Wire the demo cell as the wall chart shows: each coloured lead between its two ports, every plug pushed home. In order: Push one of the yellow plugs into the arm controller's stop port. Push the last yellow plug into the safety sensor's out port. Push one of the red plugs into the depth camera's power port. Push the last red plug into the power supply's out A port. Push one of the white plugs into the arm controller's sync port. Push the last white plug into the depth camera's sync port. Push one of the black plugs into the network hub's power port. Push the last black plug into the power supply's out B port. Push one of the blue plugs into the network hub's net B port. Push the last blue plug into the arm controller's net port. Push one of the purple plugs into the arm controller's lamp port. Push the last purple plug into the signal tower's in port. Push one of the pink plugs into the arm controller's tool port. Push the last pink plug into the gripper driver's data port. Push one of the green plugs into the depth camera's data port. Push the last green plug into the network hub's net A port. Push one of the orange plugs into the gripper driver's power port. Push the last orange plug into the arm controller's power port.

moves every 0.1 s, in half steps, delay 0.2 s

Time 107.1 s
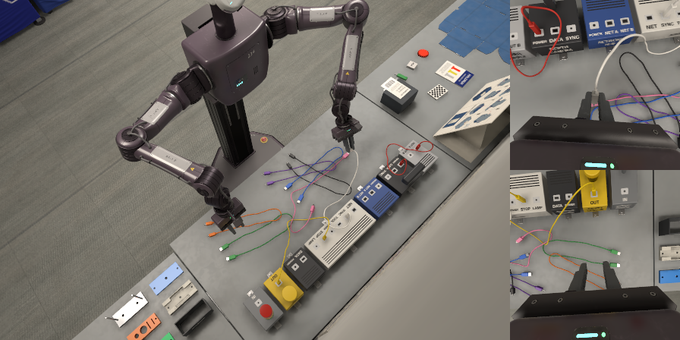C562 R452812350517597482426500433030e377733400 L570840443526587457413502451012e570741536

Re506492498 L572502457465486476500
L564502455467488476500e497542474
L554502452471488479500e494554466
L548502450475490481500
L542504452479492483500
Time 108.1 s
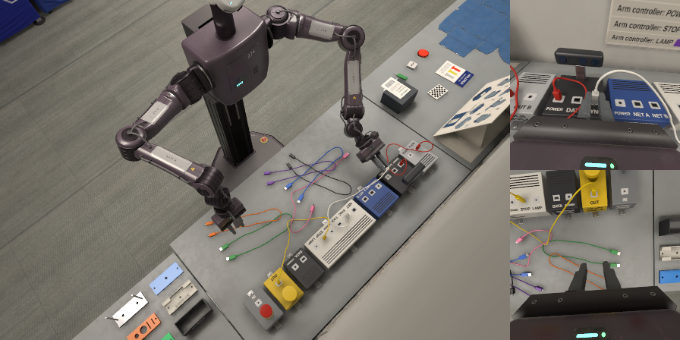C562 R452812350517597482426500433030e377733400 L603841417561541432425501434012e567761526

L502500498
L498502500
L498502502
hold
hold
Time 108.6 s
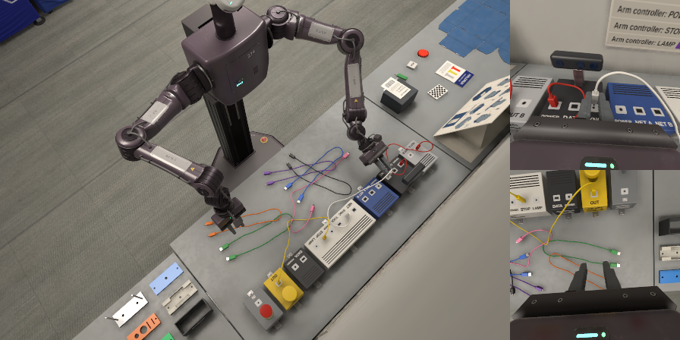C562 R452812350517597482426500433030e377733400 L605841415561541432425500434012e566762523

L500506504498500498500
L500514504496500498500
L500520504496500498500
L500520502
L500522504
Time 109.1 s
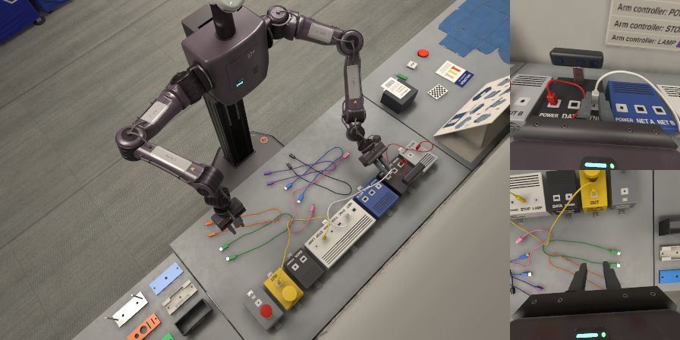C562 R452812350517597482426500433030e377733400 L605843415561539431425500434012e566764523

L500522502
L500524502
hold
L500510504
L500506504
